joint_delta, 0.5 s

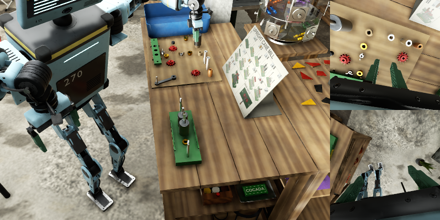R joints -1 136 33 110 132 -80 38, 408 -303 391, 0 0 -100, 0 -100 0, 110. L joints 106 114 -91 102 -91 85 38, 234 668 184, 2 2 -100, 76 -65 0, 28. Torso joints 466. Base. Camera 999 -503 1012, -47 53 -71, 78 63 -4

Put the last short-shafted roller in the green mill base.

R503499500500501497500500 L498493489257527497243500 T498 B500500500
